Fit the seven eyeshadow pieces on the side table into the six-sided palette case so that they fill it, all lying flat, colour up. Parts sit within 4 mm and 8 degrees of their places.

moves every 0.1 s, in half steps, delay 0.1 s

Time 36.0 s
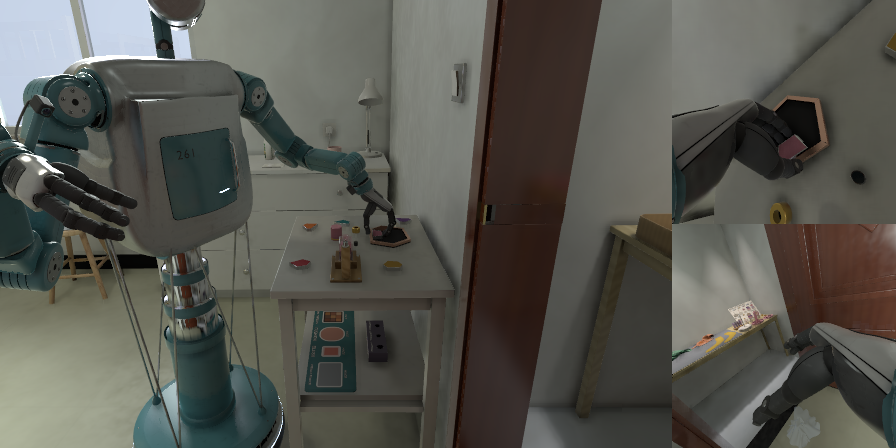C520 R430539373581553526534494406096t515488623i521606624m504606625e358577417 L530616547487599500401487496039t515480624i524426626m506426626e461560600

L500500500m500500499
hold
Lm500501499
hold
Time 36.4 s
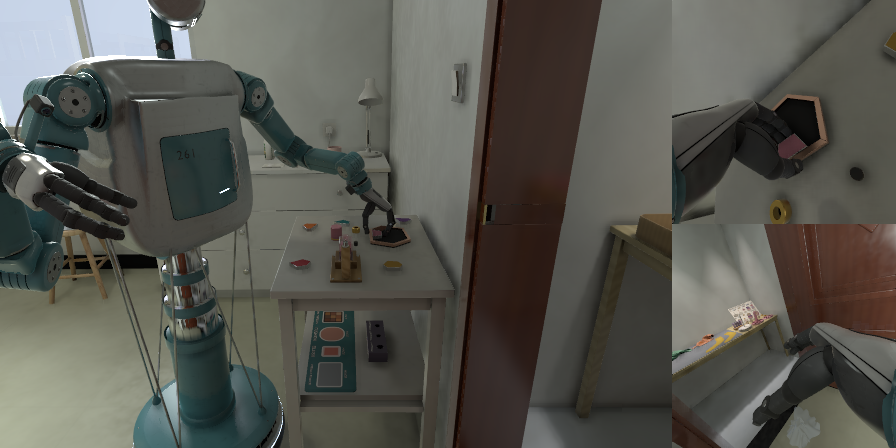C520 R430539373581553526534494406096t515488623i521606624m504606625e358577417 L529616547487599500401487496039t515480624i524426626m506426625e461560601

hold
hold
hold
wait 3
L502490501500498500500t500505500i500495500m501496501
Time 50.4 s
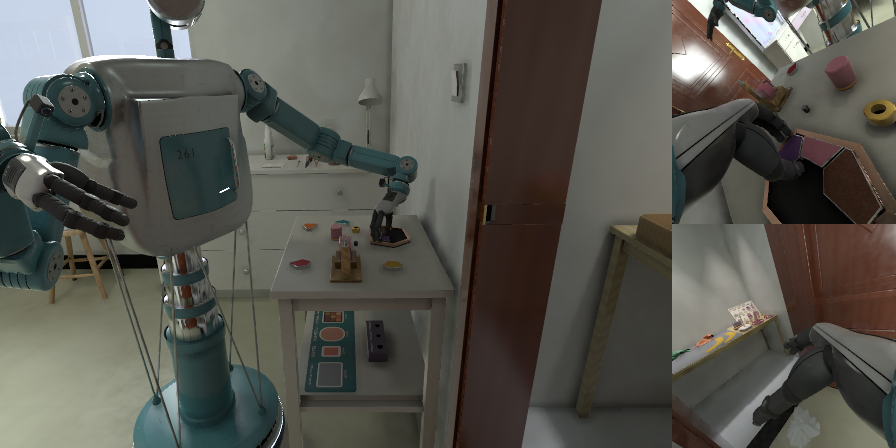C520 R430539373581553526534494406096t515488623i521606624m504606625e358576417 L533616538493599490558513581047t515484625i524423626m507422626e490553581

Lm500502500
hold
Lm500502500
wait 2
L498500499t500502499
L497500497503500499500
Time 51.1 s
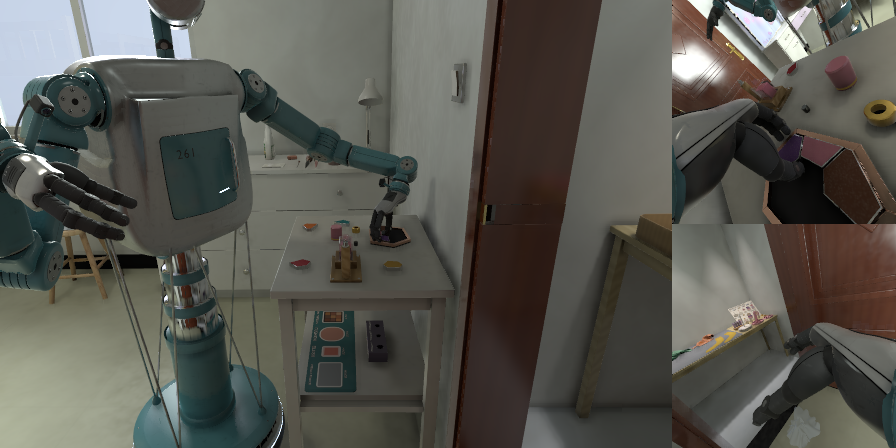C520 R430539373581553526534494406096t515488623i521606624m504606625e358576417 L533616538493599490558512581047t515484625i524422625m507422625e490553581

L493500495
L491500495t500499500
hold
L502500501
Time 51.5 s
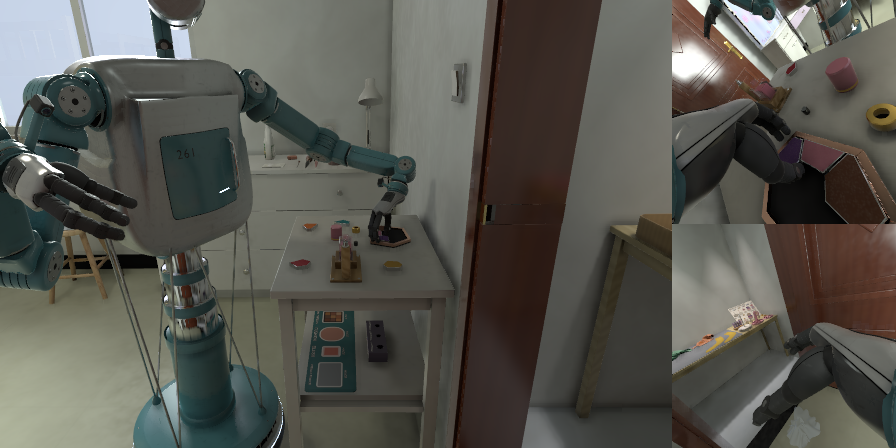C520 R430539373581553526534494406096t515488623i521606624m504606625e358576417 L532616537494599491558511581048t515486624i524422625m507422625e489553582

Lt500498500
hold
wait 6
L498488499t500506500i500495500m500494500
L495476496499504497500t500511500i500491500m500491500
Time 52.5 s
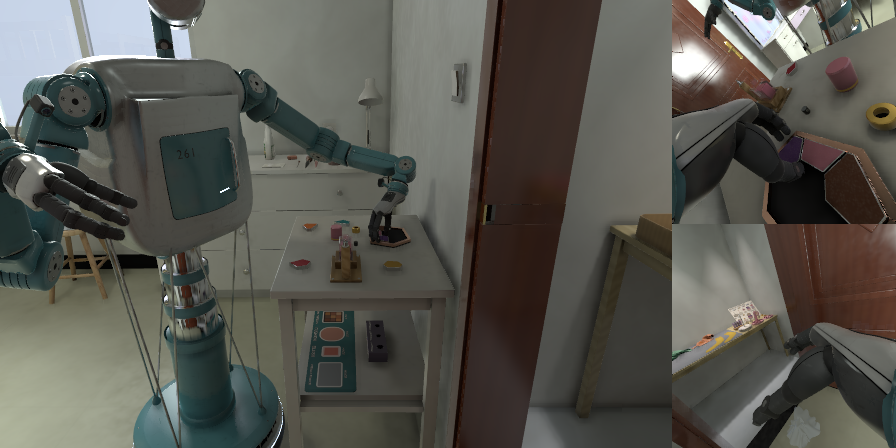C520 R430539373581553526534494406096t515488623i521606624m504606625e358576417 L532616537493599491558511581047t515485624i524422625m507422625e489553583

L489464494499510491500
L482460491497516486500t500505500m500495500
L473460486496524482500
L466462481495528479500
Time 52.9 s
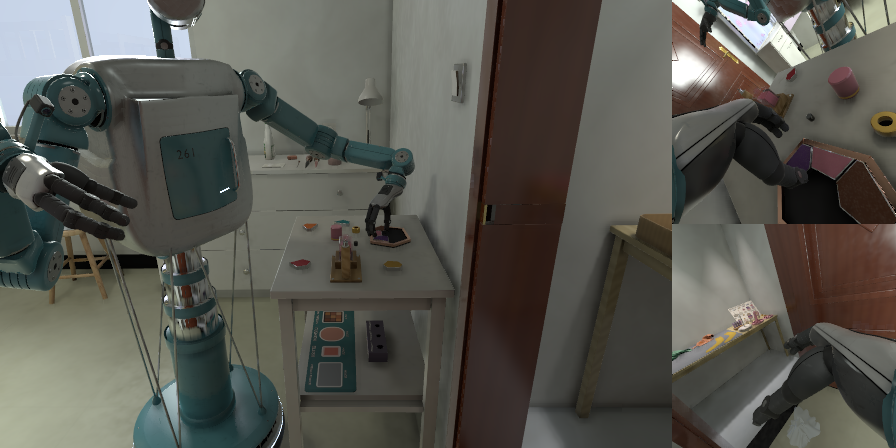C520 R430539373581553526534494406096t515488623i521606624m504606625e358576417 L530609536499600490563508577065t515494624i524414625m507414625e487551587

L465466481498532478500
L465472481498532478500
L465476479499532478500
L465480479501534479500
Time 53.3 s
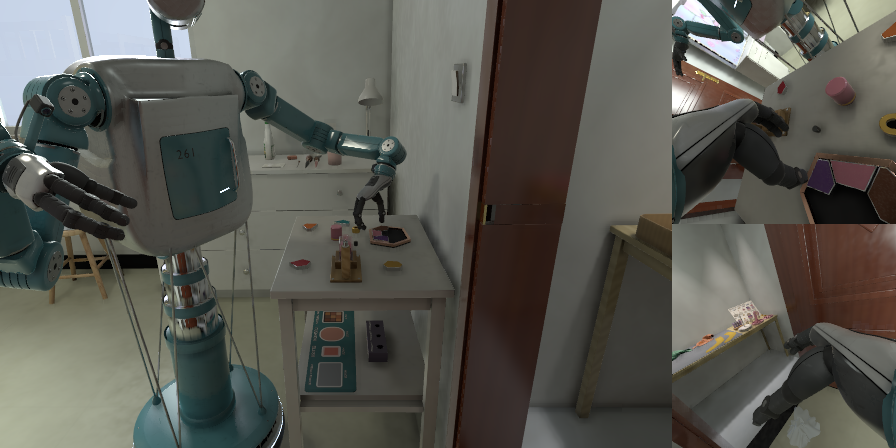C520 R430539373581553526534494406096t515488623i521606624m504606625e358576417 L524602532512598487579498561066t515494624i524413625m507413625e485548593

L463482478503534480500
L463484480505534481500
L461486477506534483500
L463486478508534484500
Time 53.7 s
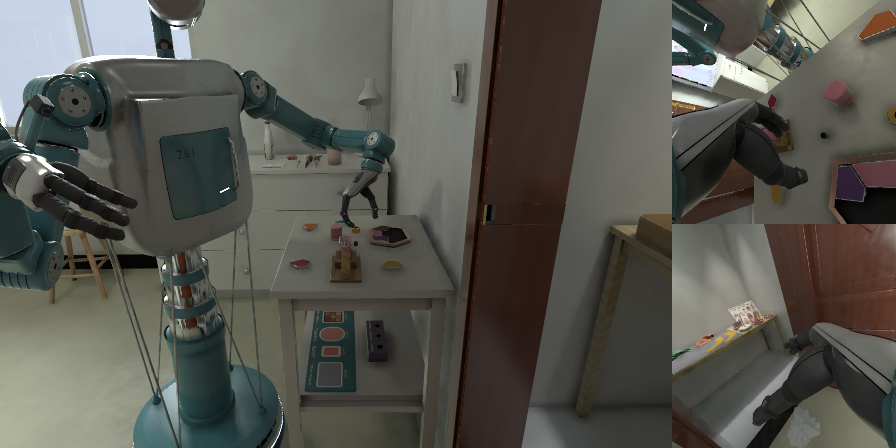C520 R430539373581553526534494406096t515488623i521606624m504606625e358576417 L516598527524596485590484540066t515494624i524413625m507413625e484546595

L462488475510536484500
L461490477511536487500t500499500
L462492475510536489500
L462492475512536490500
